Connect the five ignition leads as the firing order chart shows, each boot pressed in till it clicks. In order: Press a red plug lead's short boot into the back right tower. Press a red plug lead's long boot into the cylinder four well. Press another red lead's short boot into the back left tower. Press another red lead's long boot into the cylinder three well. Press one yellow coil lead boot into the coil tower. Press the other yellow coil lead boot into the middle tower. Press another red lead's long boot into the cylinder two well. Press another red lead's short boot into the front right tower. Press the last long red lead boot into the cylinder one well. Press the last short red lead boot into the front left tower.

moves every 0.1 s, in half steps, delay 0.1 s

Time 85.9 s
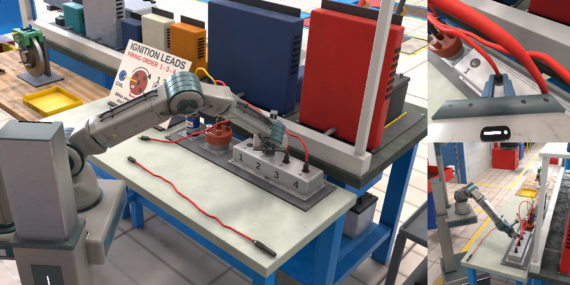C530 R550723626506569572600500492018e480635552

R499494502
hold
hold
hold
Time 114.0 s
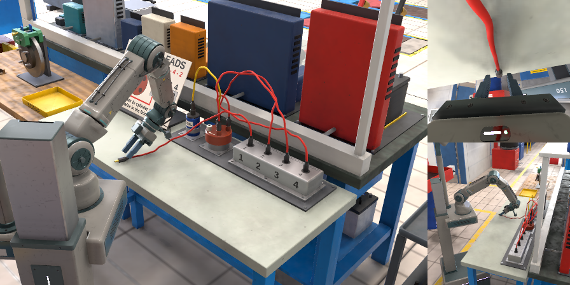C530 R417741644437570466547500411037e447629612

R484516492500502500500
hold
R498502499
hold
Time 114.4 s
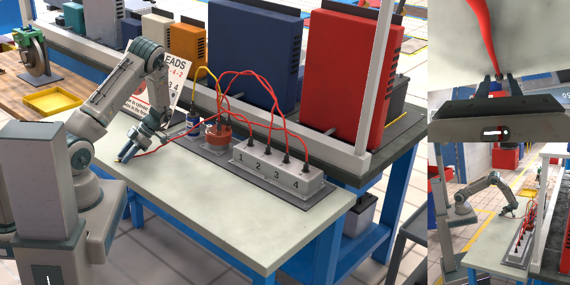C530 R414745642436570467546500411037e447630613

R498502499500500500464
hold
hold
hold
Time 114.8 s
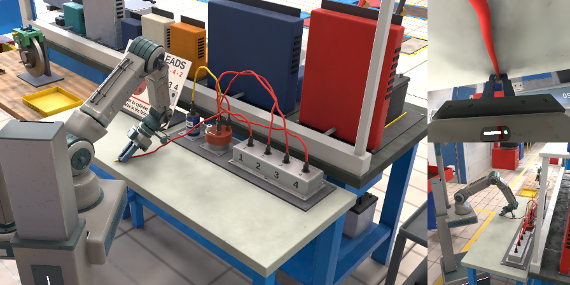C530 R414745642436570467546500411016e447630613

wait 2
R500488500
R504470501501500498500
R524448504504500491500
R547438510506502480500
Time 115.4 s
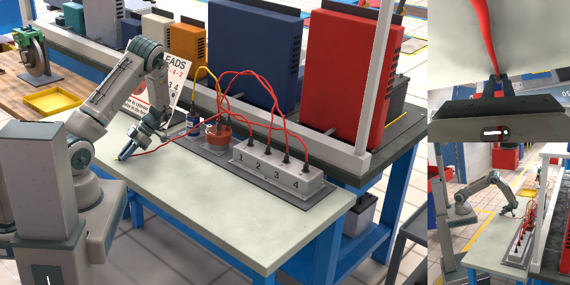C530 R414742642436570467546500411017e447628612

R570440518512504465500
R582448522518504452500e451426455
R586456522520504446500
R586462522520506446500
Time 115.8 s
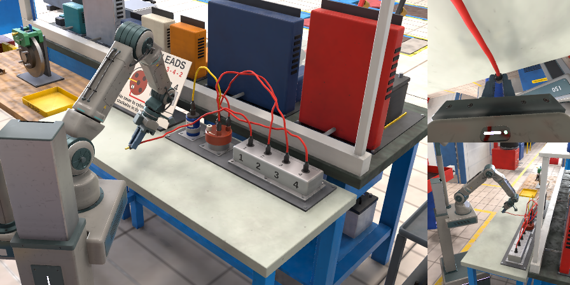C530 R426731646453585475544498410016e439614604

R588466524520506446500
R590466525520506446500
R591466523520506446500
R592468524521506444500
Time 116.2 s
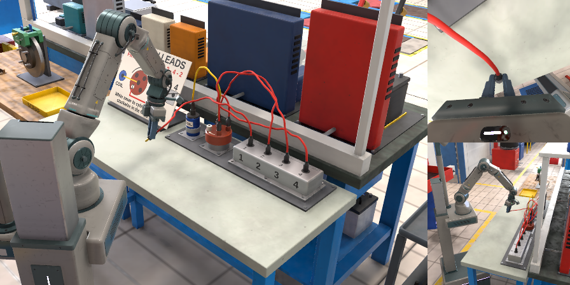C530 R444723650487599490538495408016e428604598

R592468524521506444500
R591468526520506446500
R593468527520506446500
R595470528519506443500
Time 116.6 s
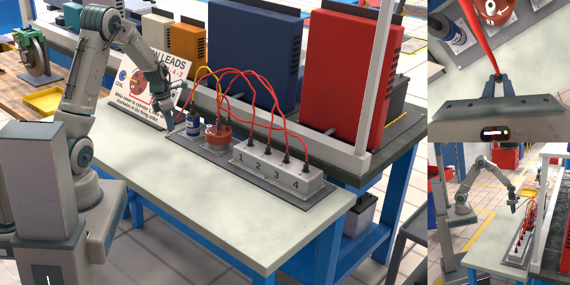C530 R463717656525597504533496406016e418600597

R598472530521506441500
R600472534521504444500e417542576
R597478539516502455500e440554578
R590486539510502471500e473556571
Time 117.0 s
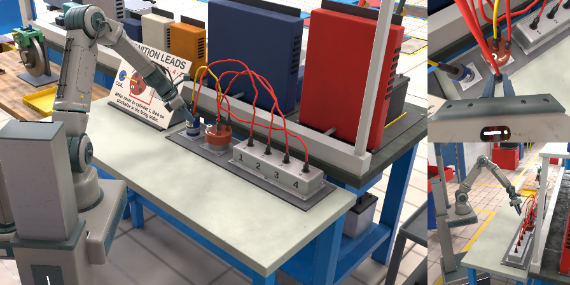C530 R483711662559579515528498404016e404604607

R568500532e501546552
R542510524502500494500e515530532
R518510512e512516515
R507504504e505506506
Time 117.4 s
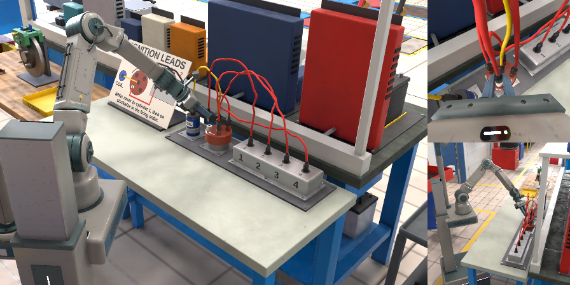C530 R497710668569570518526499404016e403612617

Re501502503
hold
hold
hold
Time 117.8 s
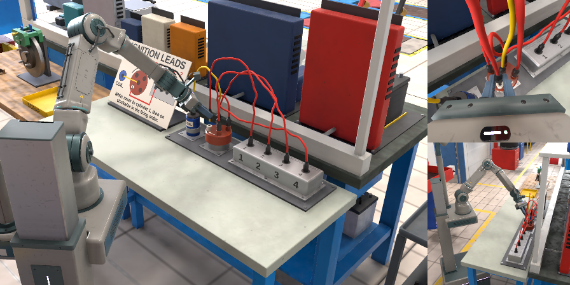C530 R498711669569570518527499404016e403613618

hold
hold
R498506499
R497512498
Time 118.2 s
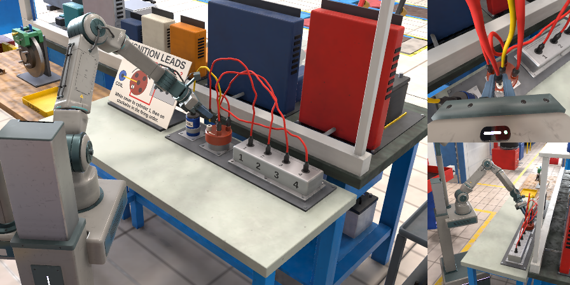C530 R498711669569570518527499404016e403613618

R497520498
R497522498
R498522499
R500518500
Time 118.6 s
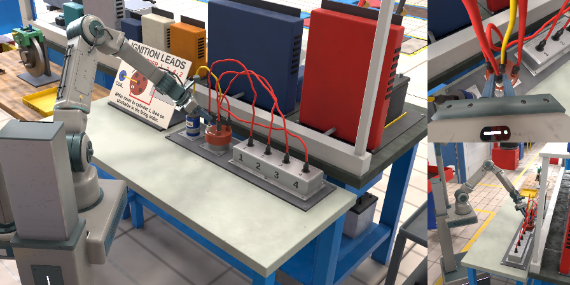C530 R497715668569570518526499404016e401616620

R500510500
R500506500502500501500
hold
hold
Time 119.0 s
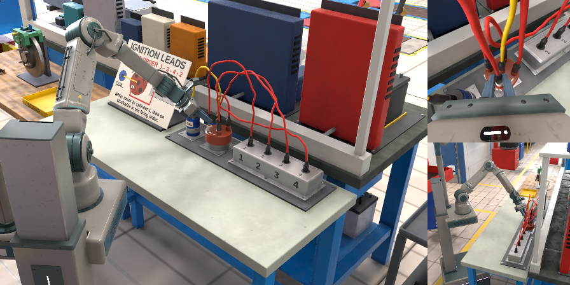C530 R497716668569570518526499404016e400618622

R499514502
R499524502
R499530502
R501532503
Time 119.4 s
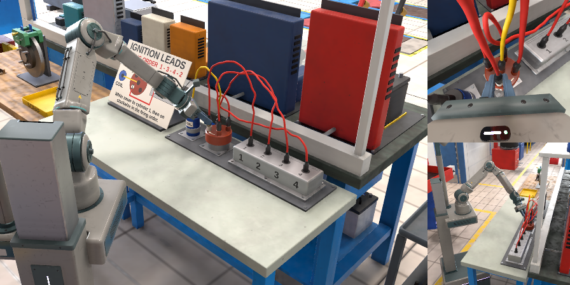C530 R497718668569570519526500403016e399619624

R501530503
hold
hold
R499510502
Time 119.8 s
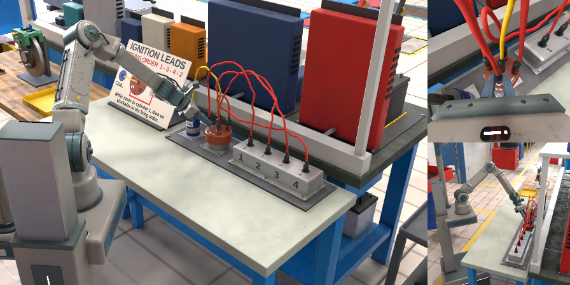C530 R497719668570569519526500403016e397621626

R499500502
R499496502
hold
hold
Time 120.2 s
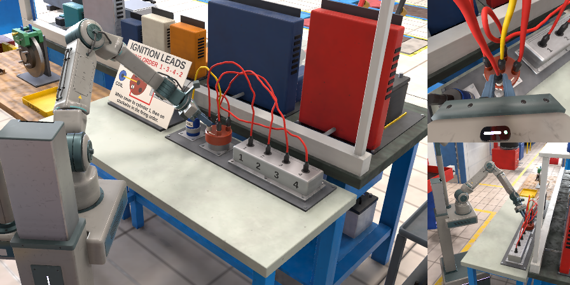C530 R497719668569570518526499404016e399620624

R500496500500500500514
hold
hold
hold
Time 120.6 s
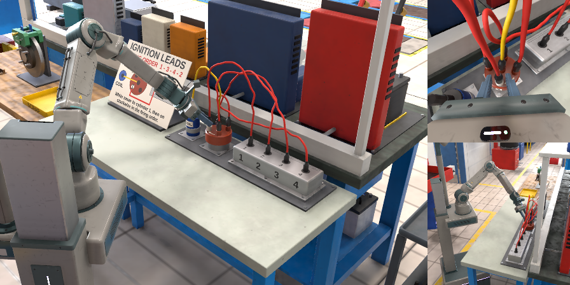C530 R497718668569570518526499404030e400619624

R497500501
R489490498
R477480494
R455468484498500506500
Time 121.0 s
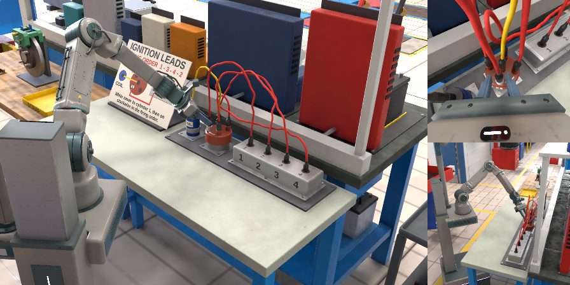C530 R496717668569570518526499404030e399618623

R434466469496500517500
R419482452491498535500
R409504438485496550509
R407518434483496556500
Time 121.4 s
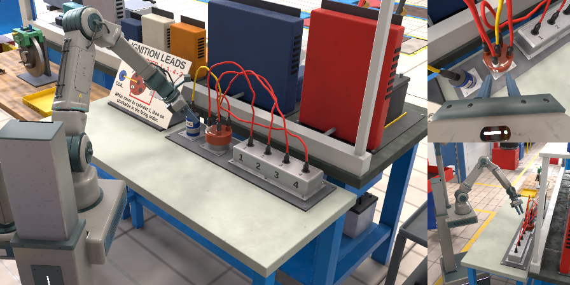C530 R482712661557581516528499404030e403605609

R404526432482494558514
R405532430482494558500
R407534427483494556504
R405534423486496549500
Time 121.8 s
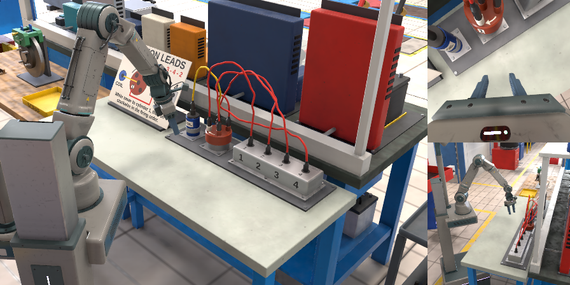C530 R463717647522597506531499405051e418597591

R404532420490498539500
R413530422494498523500
R426526428
R442520446
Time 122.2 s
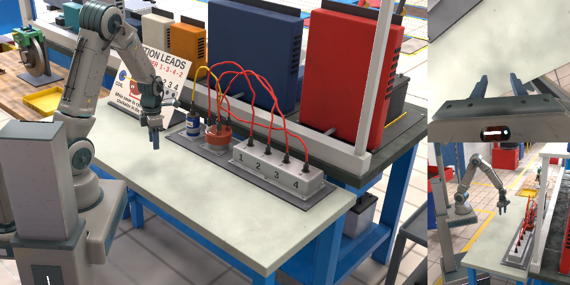C530 R445723631501600501533500406051e422595584

R463512465
R485506483
hold
R498500499
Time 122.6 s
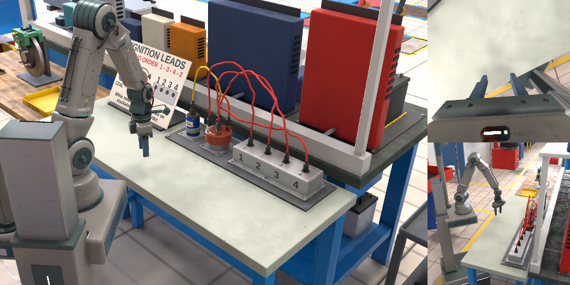C530 R438726625500600500533500406051e418593581

hold
hold
hold
hold
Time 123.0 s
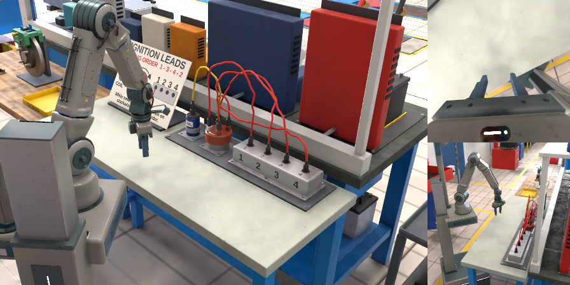C530 R438726625500600500533500406051e418593581

hold
hold
hold
hold
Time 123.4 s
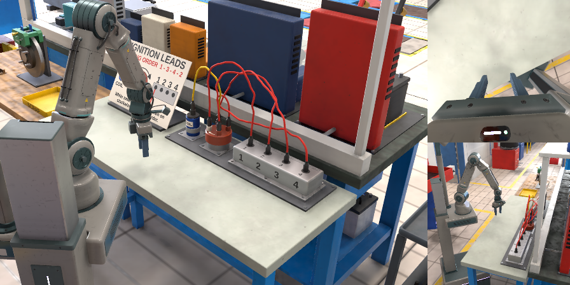C530 R438726625500600500533500406051e418593581

done
